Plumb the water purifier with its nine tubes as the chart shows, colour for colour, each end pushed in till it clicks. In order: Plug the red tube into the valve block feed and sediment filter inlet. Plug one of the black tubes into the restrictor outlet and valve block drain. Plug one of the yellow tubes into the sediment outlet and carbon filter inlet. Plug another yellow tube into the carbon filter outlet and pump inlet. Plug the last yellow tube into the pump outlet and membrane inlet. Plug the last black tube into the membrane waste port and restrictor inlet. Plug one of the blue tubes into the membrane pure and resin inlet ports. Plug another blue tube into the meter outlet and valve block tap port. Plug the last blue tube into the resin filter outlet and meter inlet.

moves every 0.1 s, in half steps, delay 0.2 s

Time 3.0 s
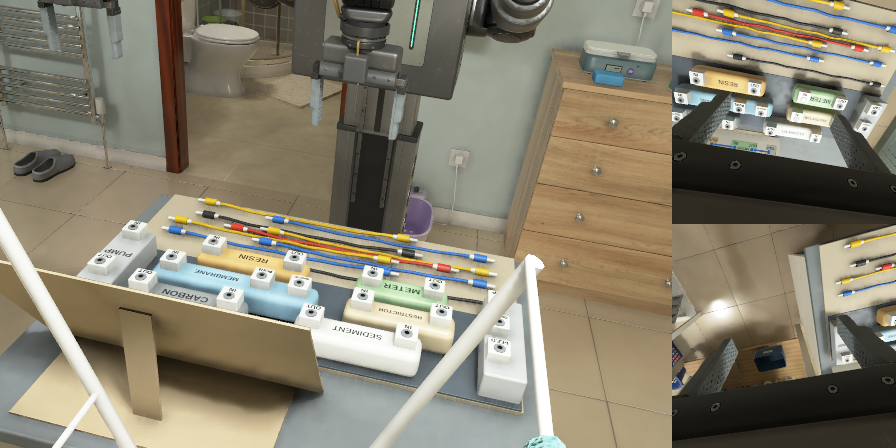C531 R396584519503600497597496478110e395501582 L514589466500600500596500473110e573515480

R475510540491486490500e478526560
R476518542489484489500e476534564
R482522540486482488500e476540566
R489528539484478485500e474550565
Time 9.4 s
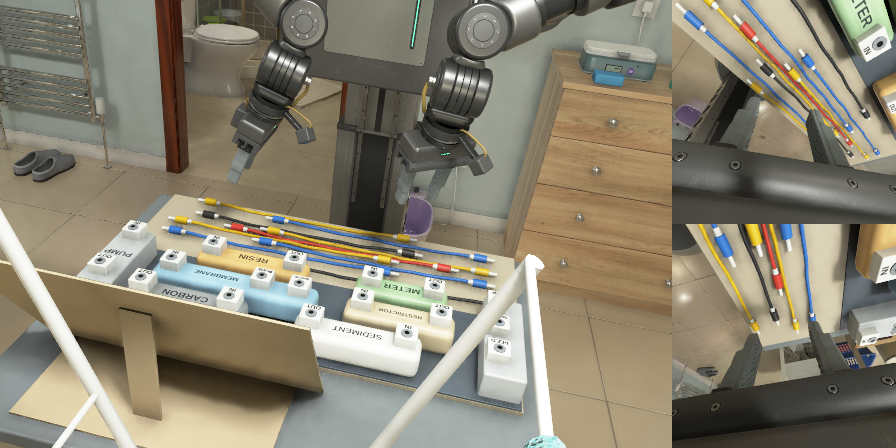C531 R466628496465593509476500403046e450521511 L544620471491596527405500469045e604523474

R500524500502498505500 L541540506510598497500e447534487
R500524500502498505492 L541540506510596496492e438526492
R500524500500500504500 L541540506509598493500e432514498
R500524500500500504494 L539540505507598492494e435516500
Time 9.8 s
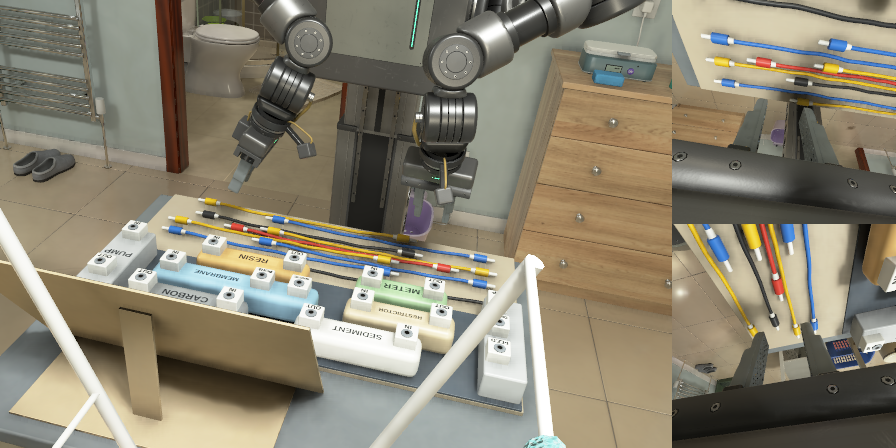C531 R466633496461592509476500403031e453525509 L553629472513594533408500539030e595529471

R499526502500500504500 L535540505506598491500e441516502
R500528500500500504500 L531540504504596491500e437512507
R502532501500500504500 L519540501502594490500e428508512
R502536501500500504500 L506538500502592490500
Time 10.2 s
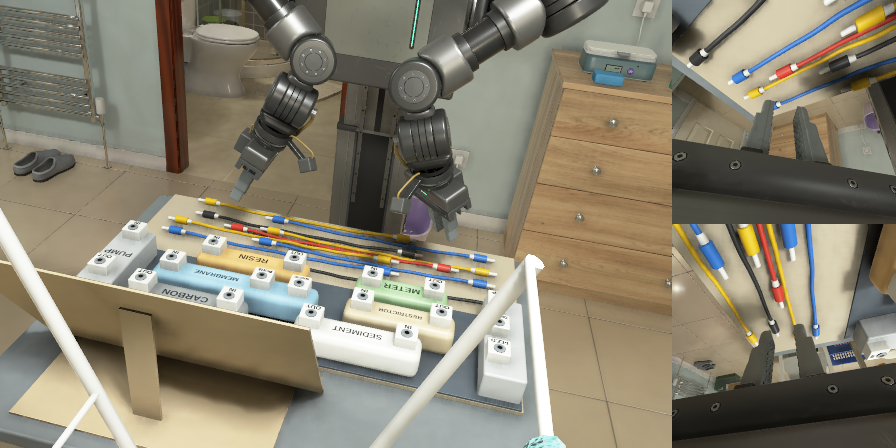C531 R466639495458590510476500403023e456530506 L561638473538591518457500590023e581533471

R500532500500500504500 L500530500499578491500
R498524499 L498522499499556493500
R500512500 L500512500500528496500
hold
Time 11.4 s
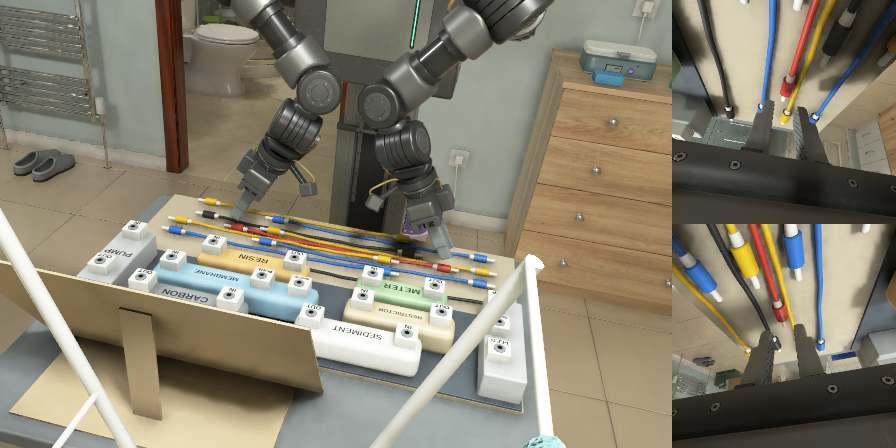C531 R466648496454588511476500403023e461540503 L562647473548587488524500597023e564538474

R499526502 L499526502e503536493
R499518502 L499518502e507528494
R500510500 Le506516496
hold
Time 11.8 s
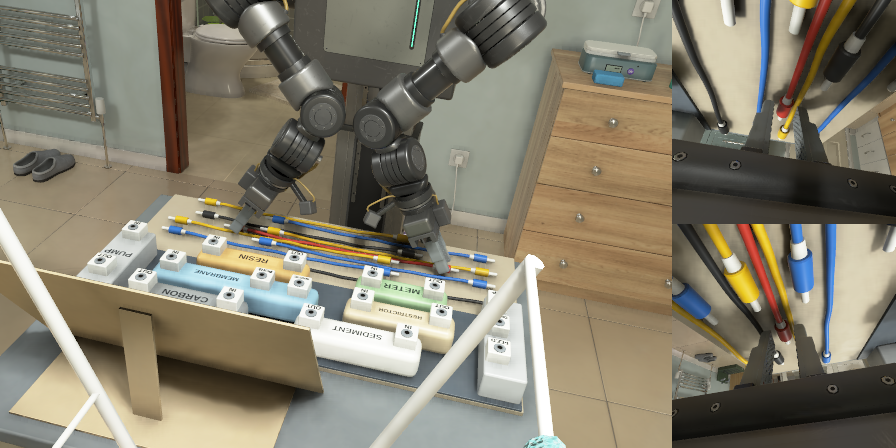C531 R465655496451586513474501403023e465547502 L563655473550586488524500597023e563546473

R500506500500500500477 L500508500500500500478
hold
hold
hold
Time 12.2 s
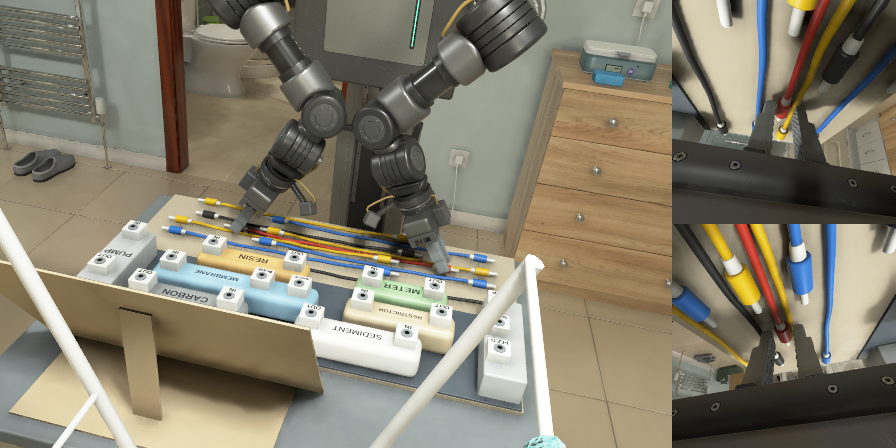C531 R465655496450586512474499403016e465548502 L563655474551586488524499597014e563548473

hold
hold
hold
hold
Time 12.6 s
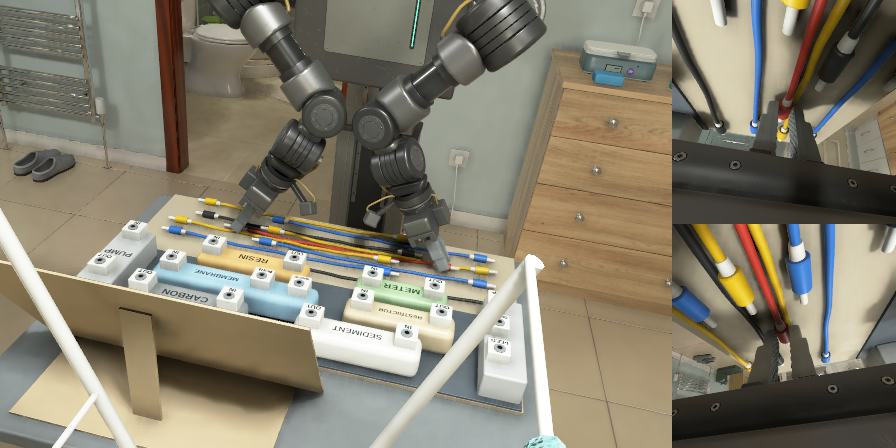C531 R465655496450586512474499403014e465548502 L563655474551585489524499597013e563548473

hold
R506486500500502489500 L491486494500496511500
R514464497497506480500 L486462497503492520500
R522440487493512474500 L482442497506488528500
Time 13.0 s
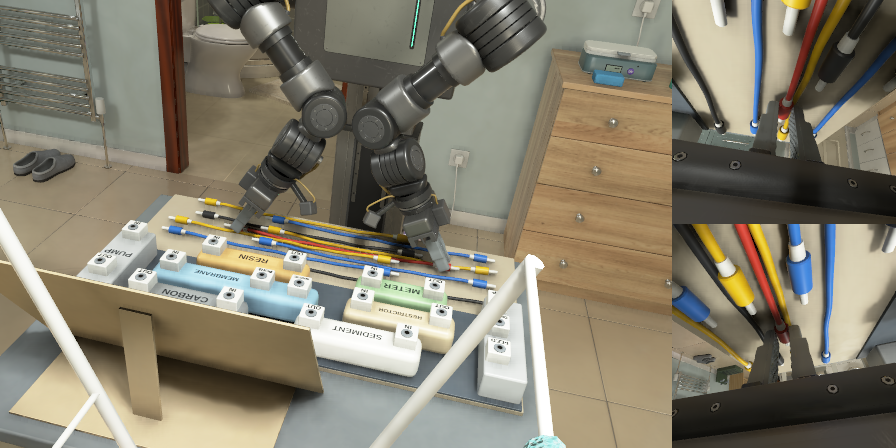C531 R466655496451586512474499403013e465548502 L563655474550586489524499597013e563548473

R532432485491514468500 L482432497506486533500
R538434476488516467500 L487434488505484535500
R540444465488516467500 L491444479505484536500e623472496
R546456452488514467500 L497456464505484536500e628492498
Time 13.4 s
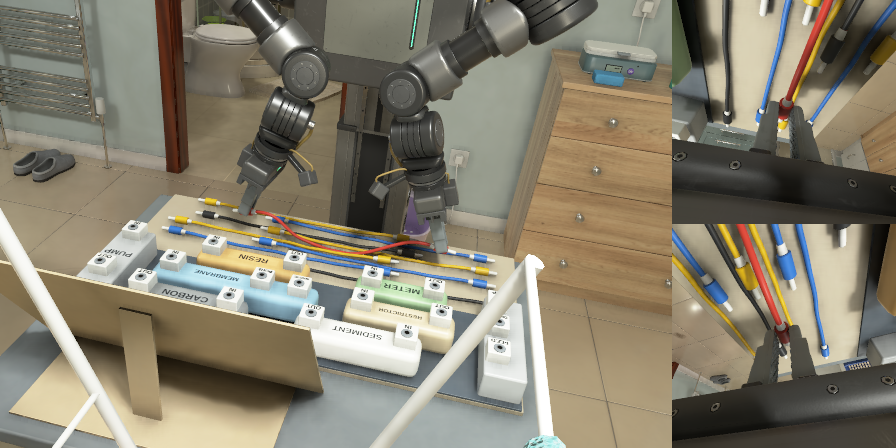C531 R471643493470595511466500406013e453536505 L559643472532595495515500599013e578536471

R550468440488514467500 L504468452503484536500e619498505
R555478429485516468500 L508478443501484535500
R559482423482516469500 L510482437500484537500
R560486421482514469500 L514486434500484537500
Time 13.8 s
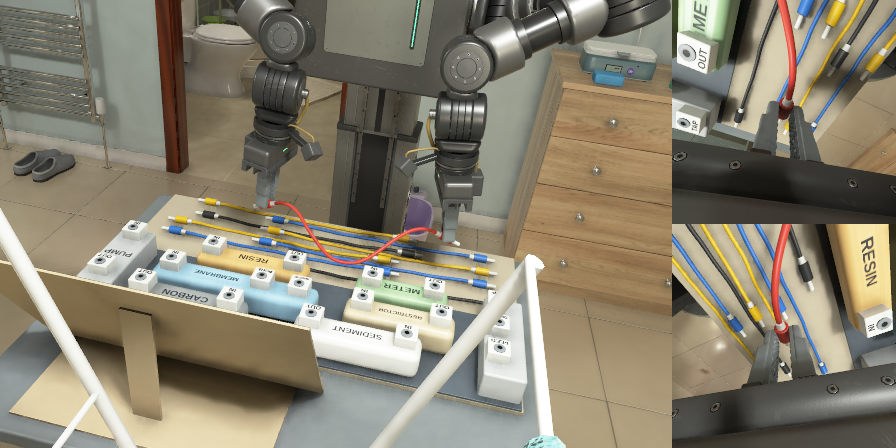C531 R481634482495600503456501410013e442531509 L559634464506600500503500600013e603532471

R562488417480514468500e493522495 L517490431498484536500
R564492416480516470500 L518490430496484535500
R562492417480516470500 L515490431495484535500
R562490417479514472500 L514490432495484535500
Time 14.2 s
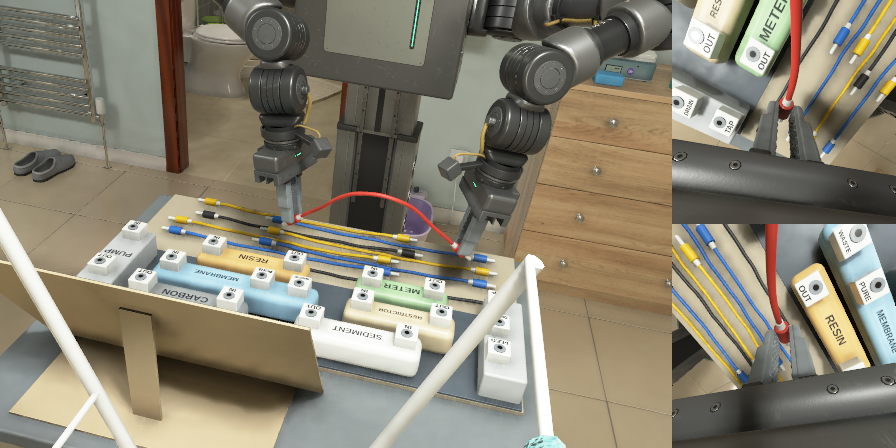C531 R494631465517598490446500416013e440535509 L562631450480598499491499600013e625536475

R562488417477514471500 L515488431493484534500
R564490418477516471500 L515488431492484536500
R562492417476516473500 L515490431492484536500
R562490417474516474500 L515488431490484535500
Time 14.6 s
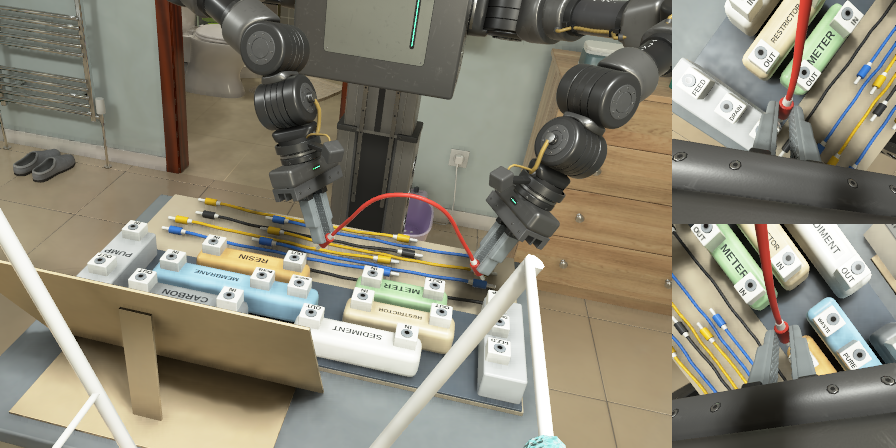C531 R507629447535590473437501422013e441542507 L565629435456589491479500598013e639543479

R564490418474514474500 L515488431488484534500
R562490417474514474500 L516488433486484533500
R563490420473516476500 L514490432486484533500
R559498423470516477500 L509496435486484533500
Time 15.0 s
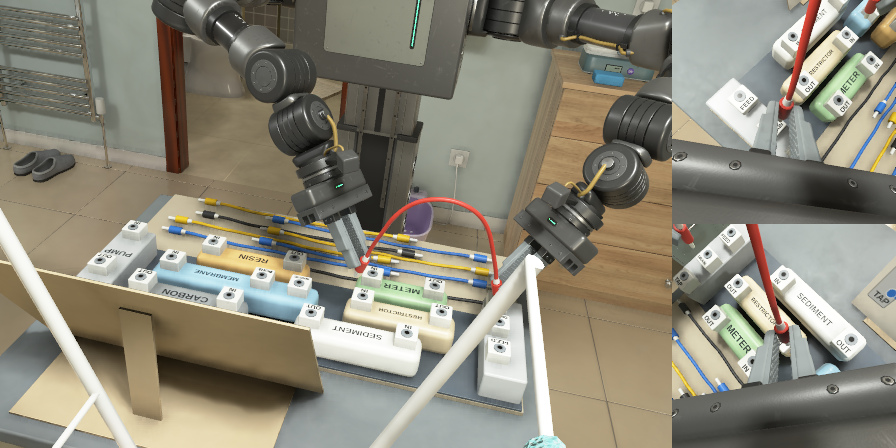C531 R520626429547576454429501430013e446553504 L568626420437575479468500595013e647552483

R555508429472514478500 L504506441487486532500
R541518447477512482500 L497516460488488525500
R525524469482510486500 L487522480491490518500
R511518489 L488514493494494510500
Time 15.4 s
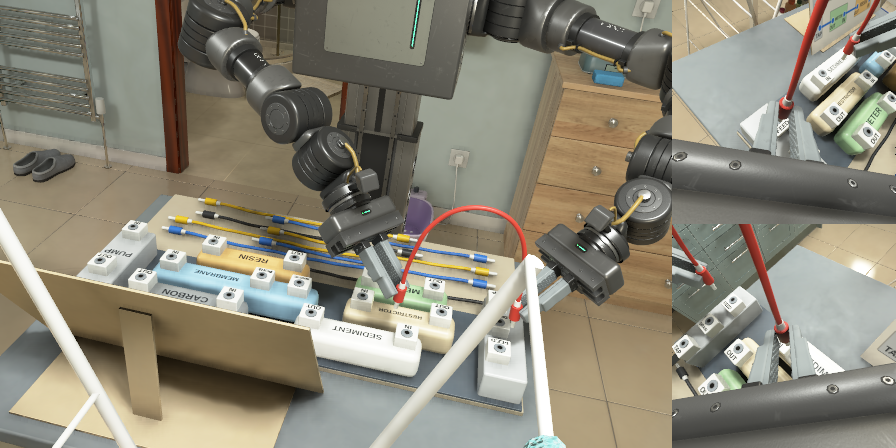C531 R532627413552557436422501437013e455565502 L571626406425556465458500591013e650563485

hold
hold
hold
hold
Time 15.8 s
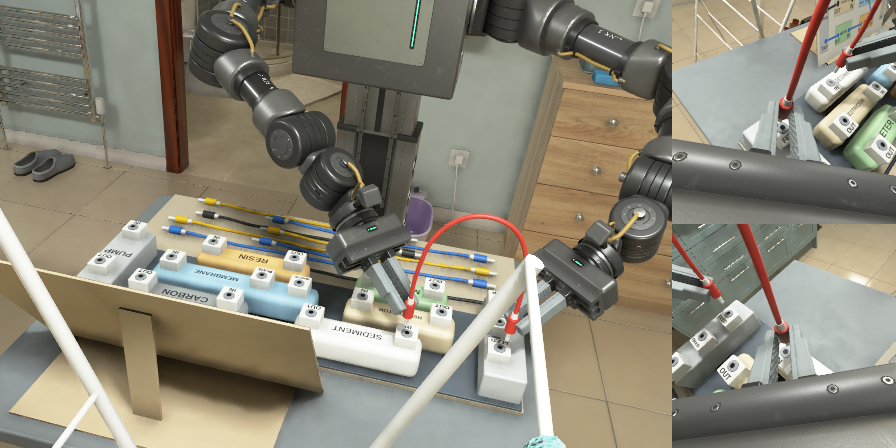C531 R534629410552551431420500440013e459573502 L569629405423550460455500589013e650569485

hold
L497500501
L496500500
hold
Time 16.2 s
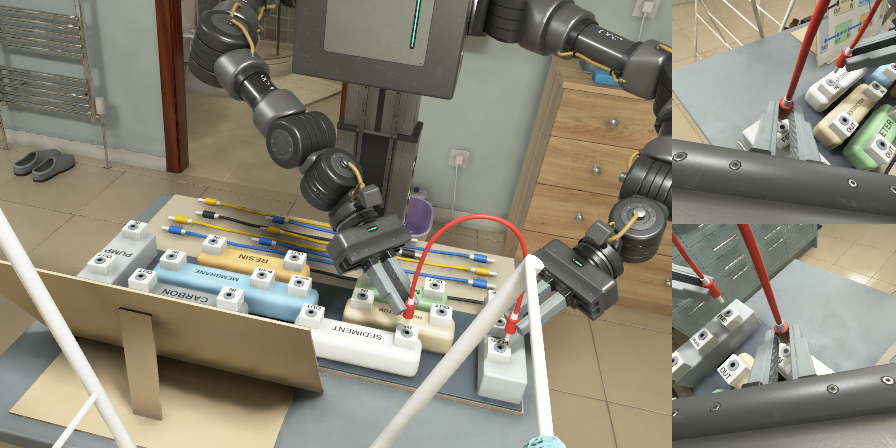C531 R534630410552551431420500440013e459573502 L569629405423550461455500589013e650569485

hold
hold
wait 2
R504504502 L500506504e500494500
R505512504498500499500 L499514508502500501500
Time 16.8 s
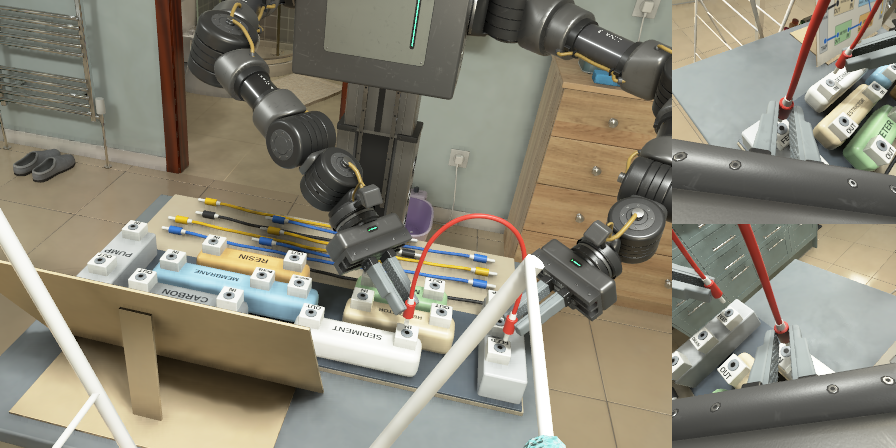C531 R535629410552551431420500440013e459573502 L569629405423550461455500589013e650569485

R505516504 L497518507
R503518503 L498518506
R504514502 L498516504
R502510501 L499512502
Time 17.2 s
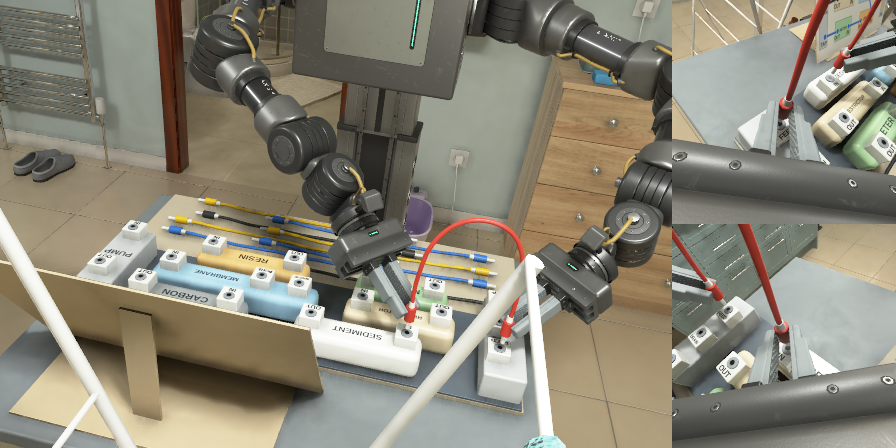C531 R535632411552550431420500440013e459575503 L568632406423550461455499589013e650569485

R500508500 L500508500
R499508502 L500506500
R499508502 L500506500
R500508500 L500506500
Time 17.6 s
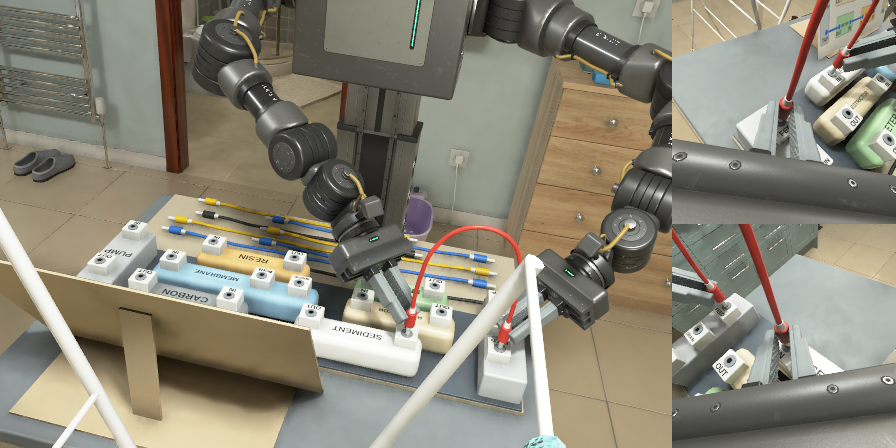C531 R536634411552550431420500440013e460576503 L568634406422550461455499589013e649570485

hold
hold
hold
R501506498 L499514502
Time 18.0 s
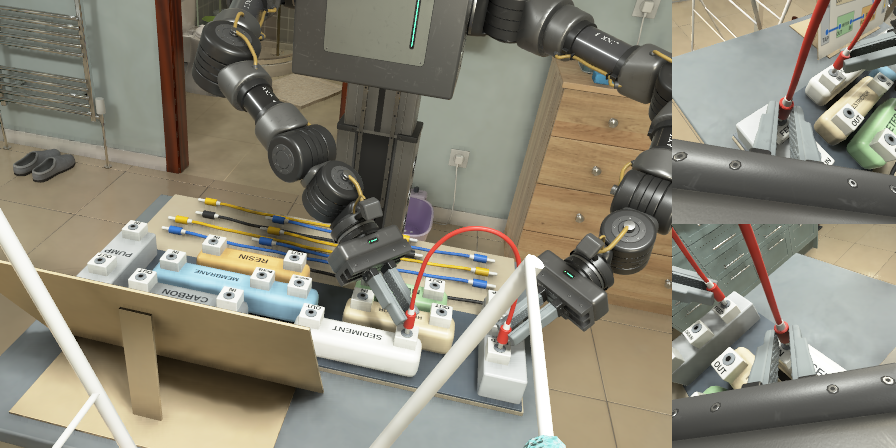C531 R536635411552550431420500440013e460577503 L568635406422550461455500589013e649571485

R501510498 L499524502
R501514498 L499530502503500497500
R501518498 L498530499504502495500
R501522498504500502500 L498532499
R503522499 L500534500
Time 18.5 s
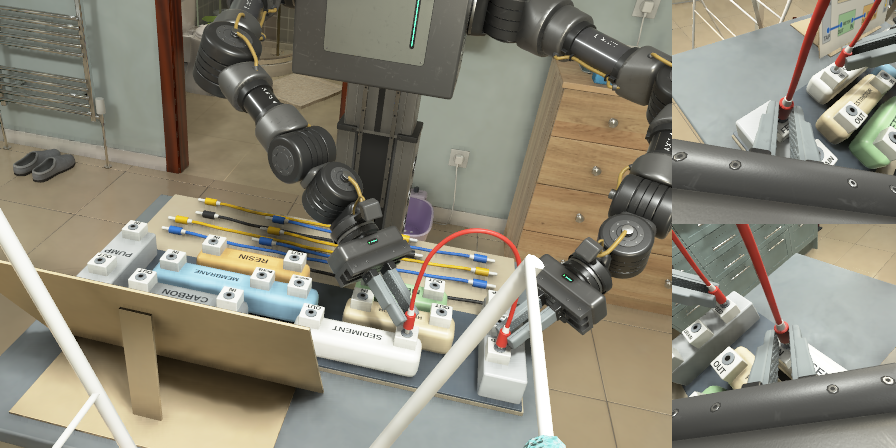C531 R536635411552549430420500440013e460578503 L568637406422549460454500589013e648573485

R503524499 L500530500505500493500
R503528499505500504500
R503530497
R502534496 L500522500
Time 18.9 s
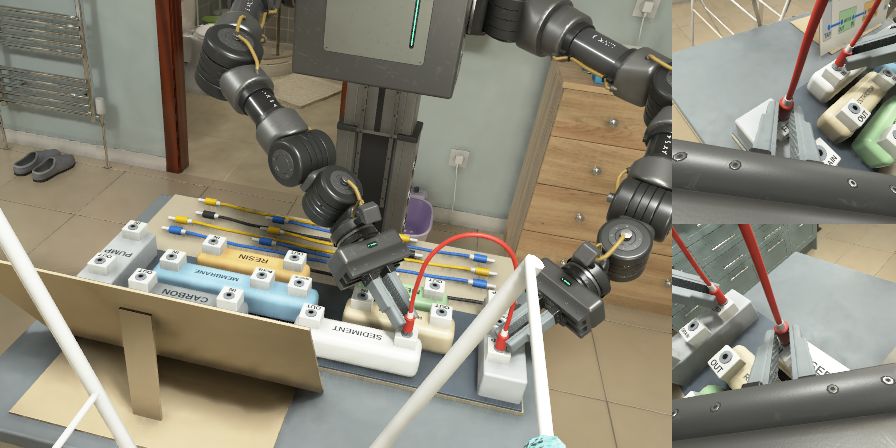C531 R536637411552549430420500441013e461579503 L568638406422549461455500589013e647573484

R502532496507498503500 L500518500505502498500
L500512500
L500508500
R501522498 L500504500503500499500
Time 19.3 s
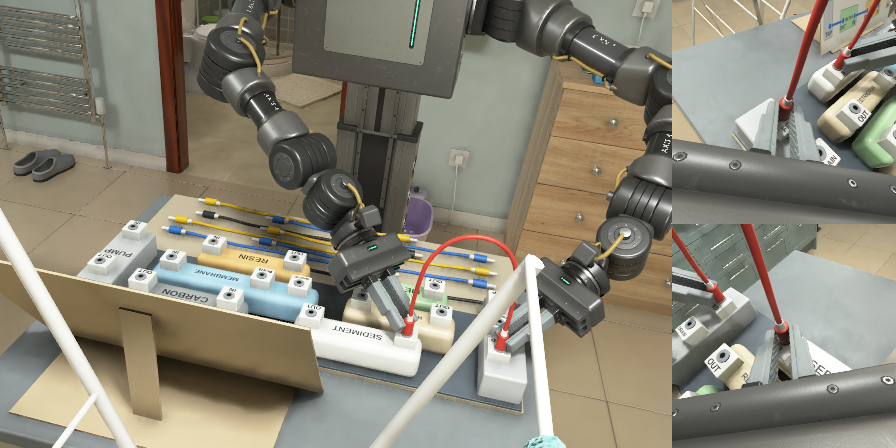C531 R536638411552549430420500441013e462580503 L568638406423550461455500589013e647573484

R501518498
R501510498504500502500
R500506500
R501504498
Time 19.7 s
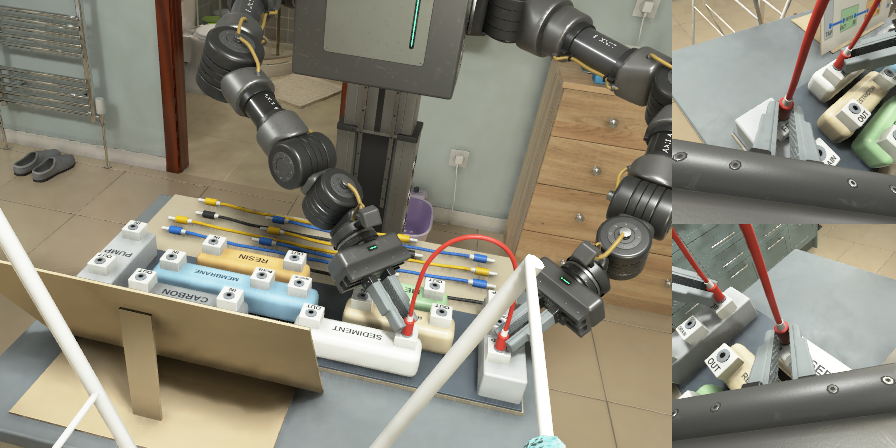C531 R536638411552550430420500440013e461580503 L568638406423550460454500589013e648573484

hold
hold
R501500498500500500500 L499500502
R503498499498500499510 L499498502500502500510
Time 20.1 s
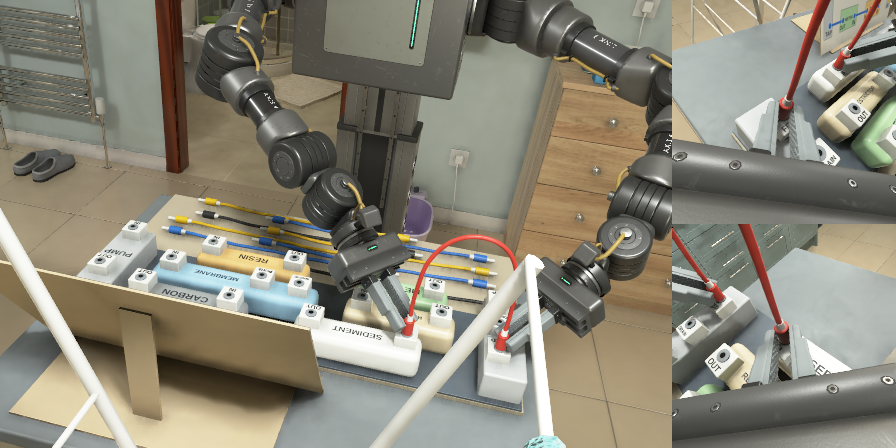C531 R536638411552550431420500440013e461579503 L568638406423550461455500589013e648573484

hold
L502498501499500502500
R500498500
hold
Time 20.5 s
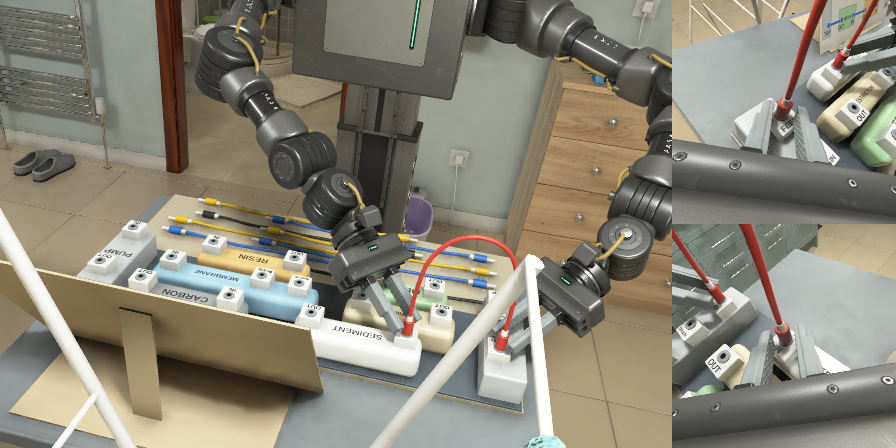C531 R536638411552550430420500440023e461579503 L568638406423550461455500589023e648573484

hold
hold
hold
R490484515507496505500 L514482508506504491497
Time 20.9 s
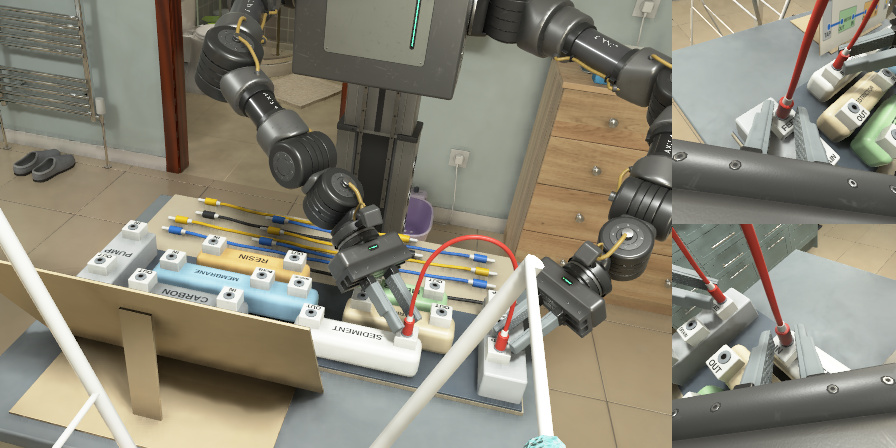C531 R536638411552550430420500440023e461579503 L568638406422550461455500589023e648573485

R476468531514492512500e466436493 L534466518509508484496
R462460551519488516500e455416493 L555460529510512476500
R451466567524484521500 L568466540512516470500
R439474575528484522500 L564476545514516467500
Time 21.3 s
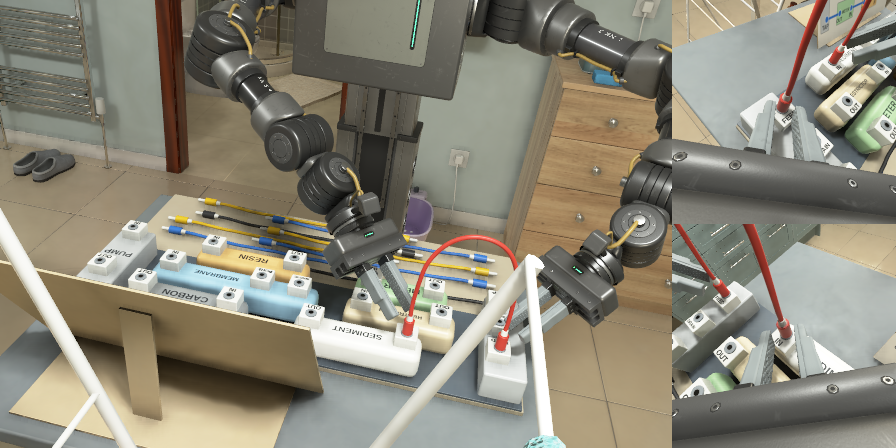C531 R533634415551557436422500437023e457573503 L573634408425557466458499591019e650568485

R432488578527484524500 L549488550514516465500
R424496581526482526500 L521496554514516465500
R418498581524482525500 L496498559512516466500
R414500579524484525500 L474498563510518465500
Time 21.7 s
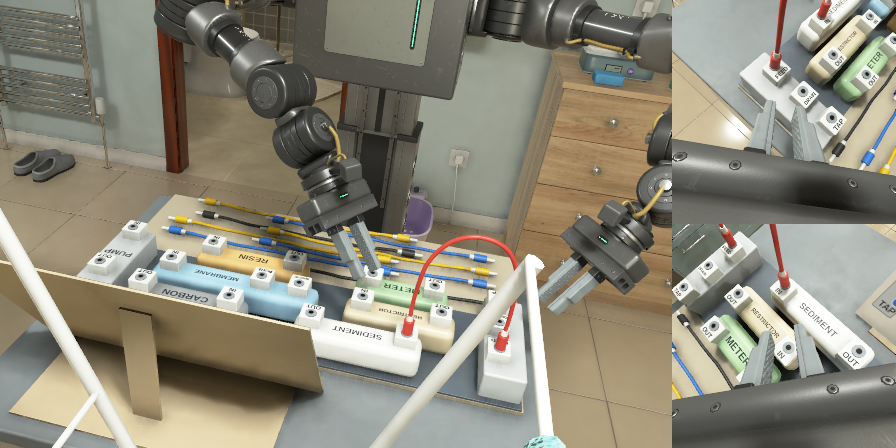C531 R520629431547575453430500429023e446557504 L585629418438576480469500595019e654555488

R411500581524484527500 L465498566510518465500
R411500581524484527500 L458498565508516464500e441452470
R409500580523484529500 L456500566506516464500
R409500582520482530500 L454500566506516464500e429466467
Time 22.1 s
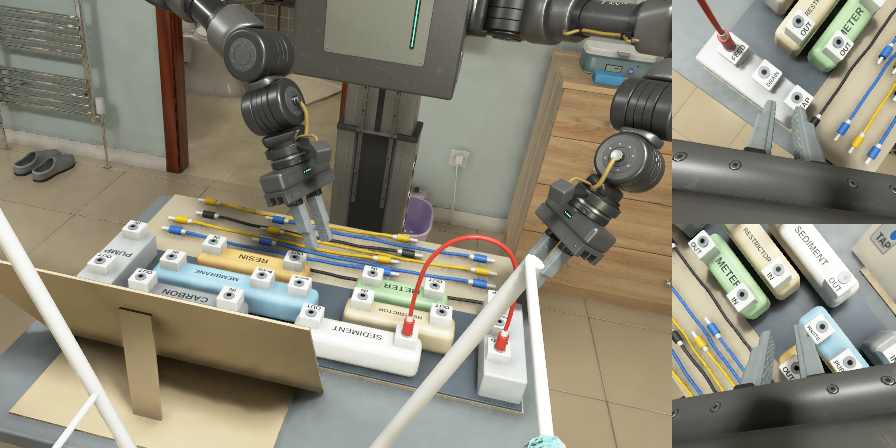C531 R502629448536589472439500421023e436545508 L580629432457590492480499598019e648546485

R410500582520482530500 L454500566506516464500e423476467
R413502581520484530500 L453502567504516465500
R418506581518484529500e496458516 L455506568502516464500
R424510581518484531500e502464512 L456510571502516464500
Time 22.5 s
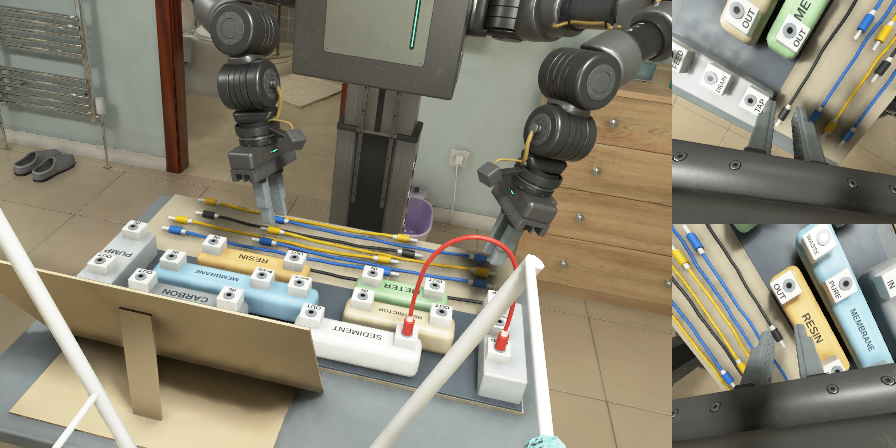C531 R483629464519597488449500414023e431535512 L570629446481598499492499600019e634538478

R428514583517484533500e506474507 L455512573501516466500
R431518584517484533500e504492502 L454518576501516466500
R436520582515484532500e501506498 L454520576499516465500e356490489
R441524582512484533500e507508492 L454524576497516464500e347496500
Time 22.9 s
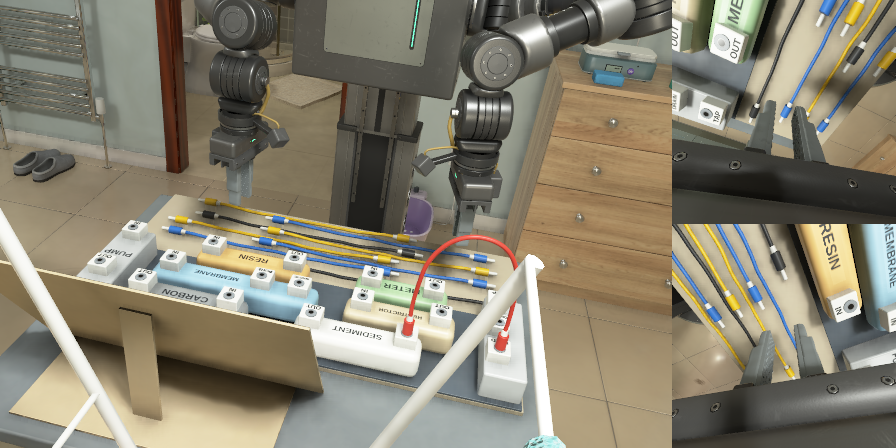C531 R467631482497600501459500409023e430528515 L561631461507600500504500600019e612533472

R445528583512484533500 L454526576496516466500e342508512
R452534576511484532500 L459534570496516466500e345524521
R462540562511484532500 L468542558494516467500e349534532
R477544536508486527500 L479546535493512474500
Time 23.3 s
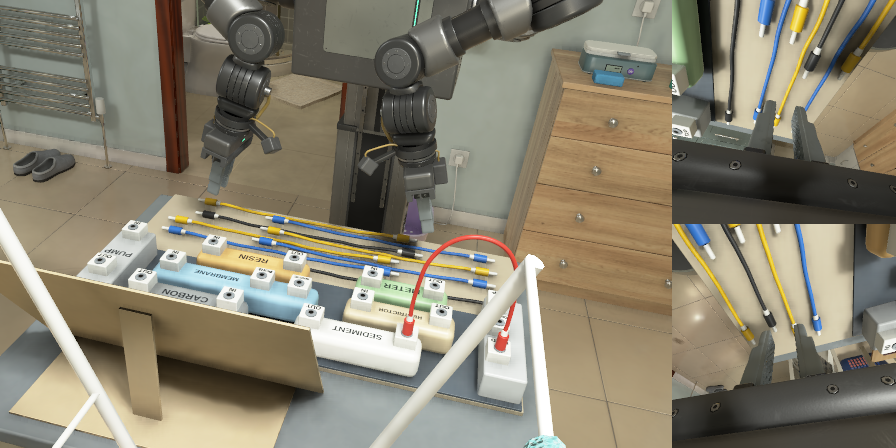C531 R455637499474596508470500404023e431529514 L551637477532595495515500599019e580532472

R491542516505490519500 L492540514497508481500
R498526504502496512500 L498526504498506488500
hold
hold
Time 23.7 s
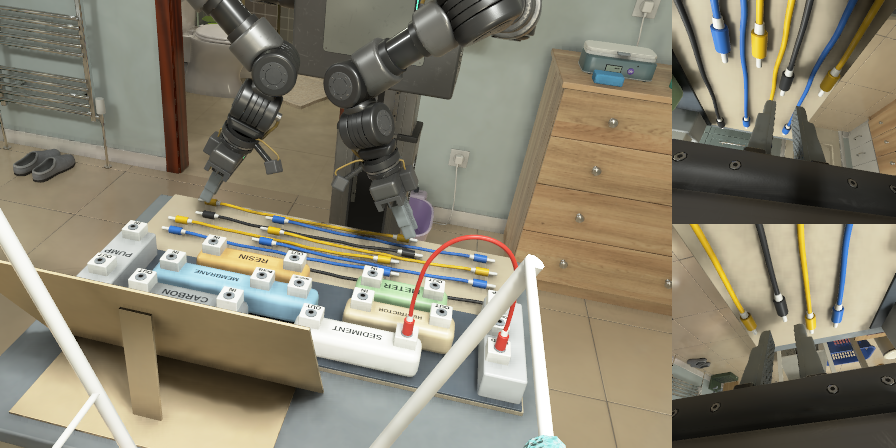C531 R450646506457590509479500402023e441537508 L547646484548587489523499597019e555541477

hold
hold
hold
L503500499
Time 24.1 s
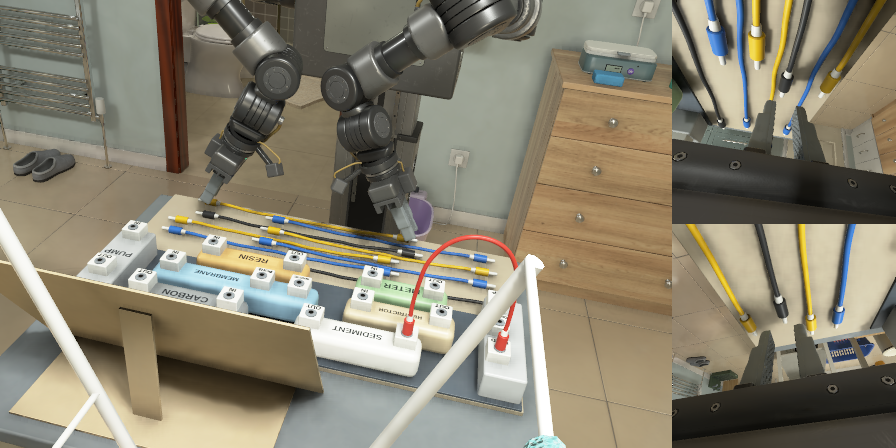C531 R450646506456589509479500402023e442538507 L547646484549586488524500597019e553542478

L503500499
hold
hold
R499518502502500505500 L500518500500498500500
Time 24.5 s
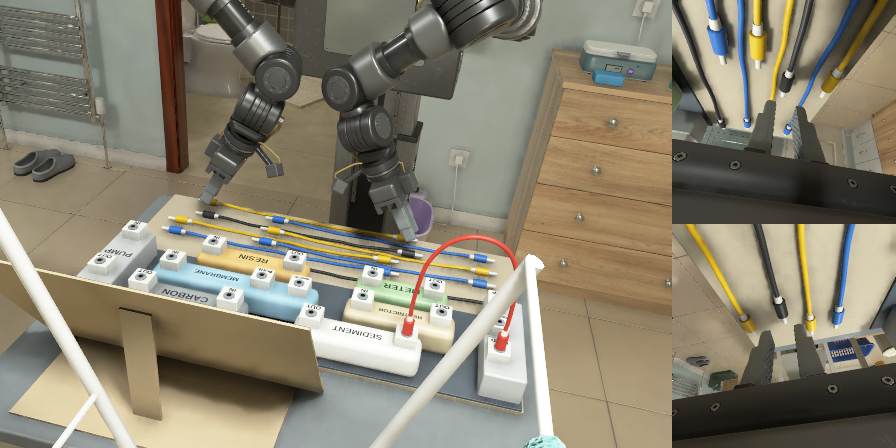C531 R450646506456589509479500402023e442538507 L547646483549586488524500597019e553542478

R499536502503500510500 L502536501
R500540500503502510500 L503542499
R501534498501502507500 L501534498
R500528500 L499528502
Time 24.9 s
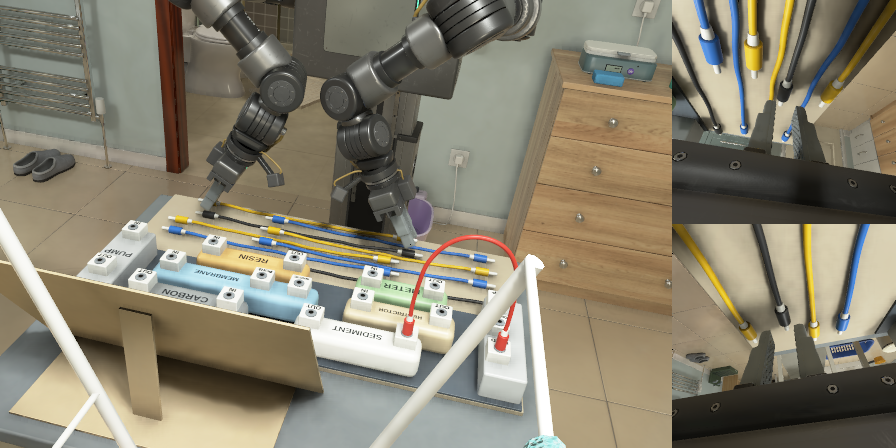C531 R450651506453587511479500402023e445542506 L548651484549586489523500597019e552545477

R499520502 L499520502
hold
L499506502500500500500
R501500498
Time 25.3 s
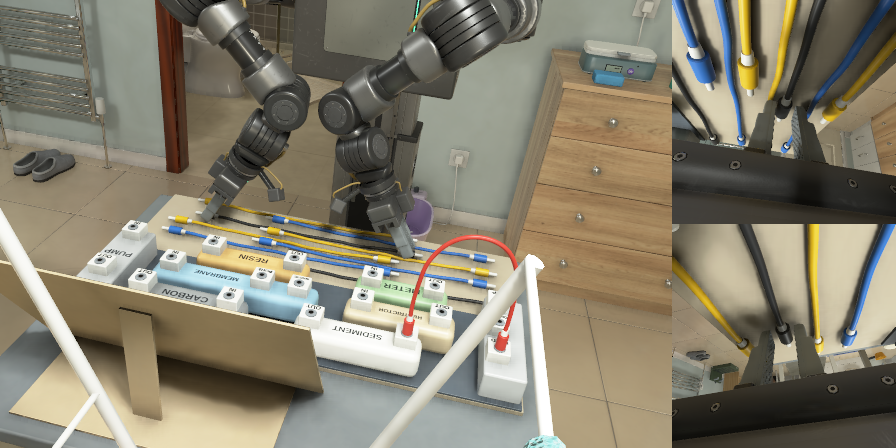C531 R450656506451586512478500403023e448548504 L548655483549586488523500597019e551550477

R501500498500500500477 L500506500502500501481
hold
R500500500
hold
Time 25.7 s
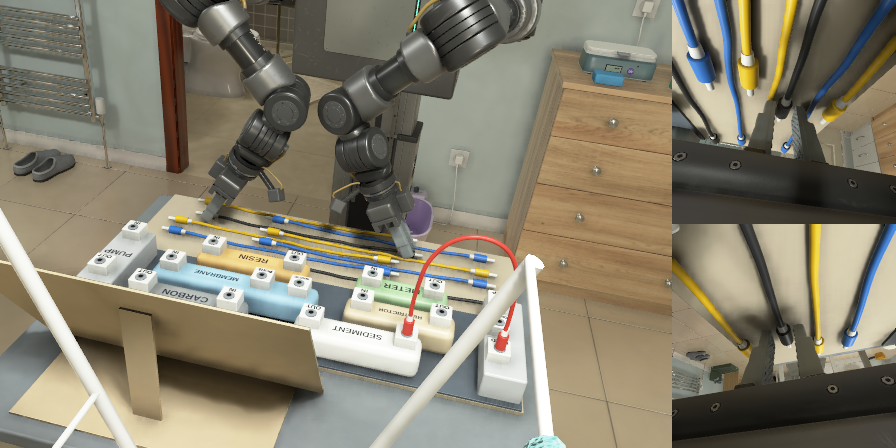C531 R450656506451586511478500403016e448549504 L548656483549586488523501597019e551551478

hold
hold
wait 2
R507478499499504493500 L495484507505496509500
R515452495496508483500 L488460508508492518500
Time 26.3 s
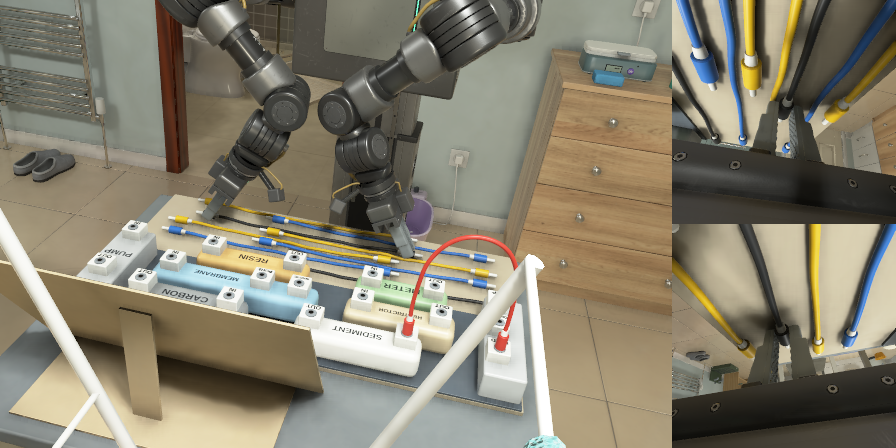C531 R450656506451586511478500403014e448549504 L547656483549586487523501597013e551550477

R529434488492512473500 L485436500506488528500
R540430482489514468500 L484426496506484533500
R550432473490516466500e444438538 L491430485505484535500
R557444461490516466500e454454533 L502444475505484536500
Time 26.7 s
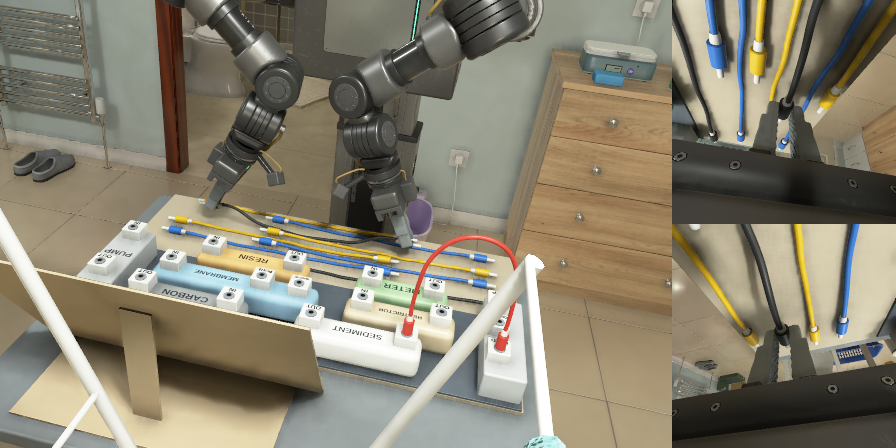C531 R453648505461591511473500404014e440540507 L545648483539592493518500598013e560543475

R569458448488516465500e467476523 L511458461505484536500
R578470436486516466500 L520470450505484536500
R585478429485516468500 L527480444503484536500e636496499
R589486424483516467500 L531486439500484537500
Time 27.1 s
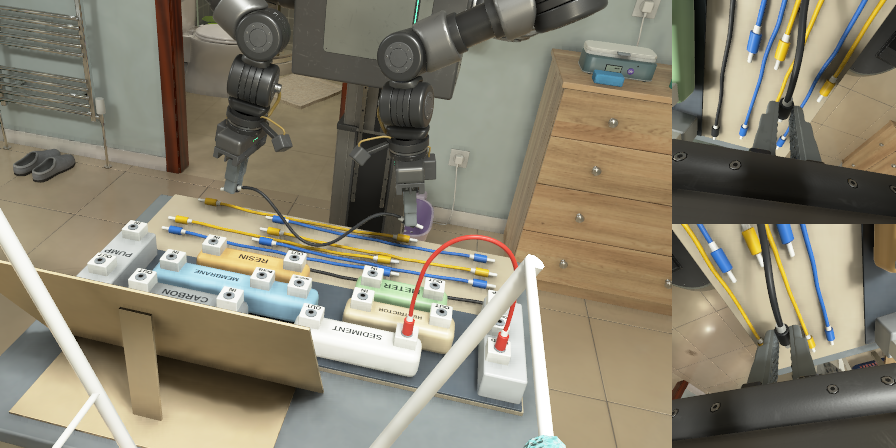C531 R465636497486599506462500408014e431530514 L545635478515599499506500600013e585532471

R592490421483514467500 L534490436498484536500
R591492420480516468500 L534490436496484535500
R591490420480516470500 L533490436496484535500
R592490423480516470500 L533490436496484535500
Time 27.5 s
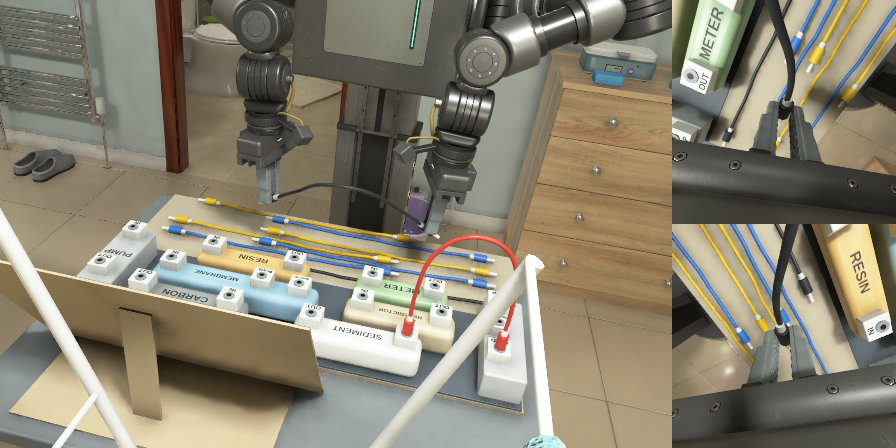C531 R484632481510599495451501413014e431534513 L551632466488599500494499600013e613534472

R592492423478516469500e522534483 L533490436495484535500
R590492422477516471500 L534490438493484534500
R592490421477516471500 L534488438492484536500
R590490422477516471500 L533488436490484535500
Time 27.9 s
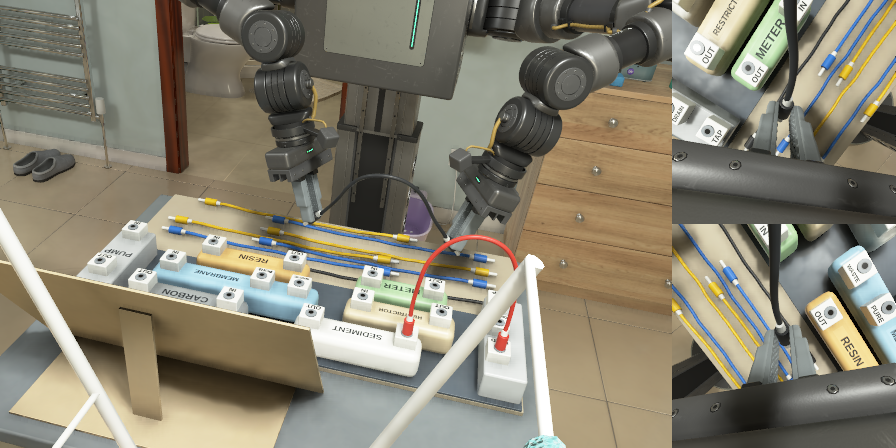C531 R503630464529593479441500419014e434541509 L558630452464593495483499599013e636541478

R589490424475514472500 L532490437490484535500
R589492424474516474500 L532490437491484533500
R590492422473516476500 L534488438489486532500e544530531
R588492426473516476500 L532490437486486533500
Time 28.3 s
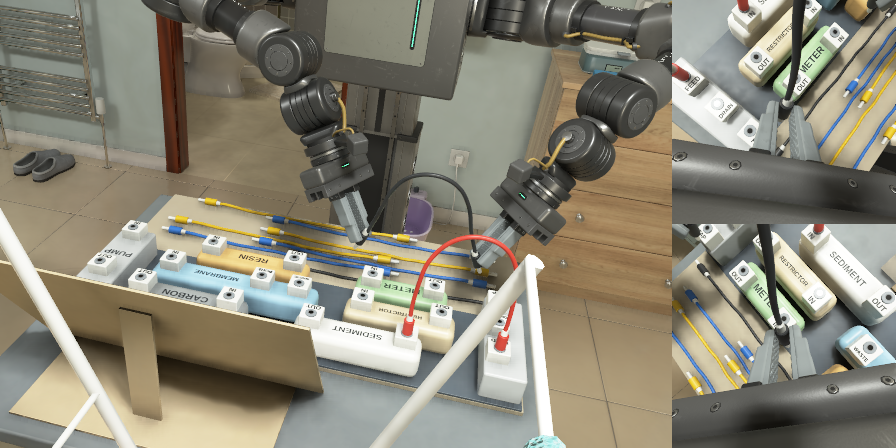C531 R523627447544581461433501426014e442550505 L566628438443580484471499596013e652550486

R586496427473516476500 L527496440485484533500
R579506433472516478500 L519506447485484531500
R558518448477512482500 L507516462488486525500
R532526468482510486500 L494524478492490520500
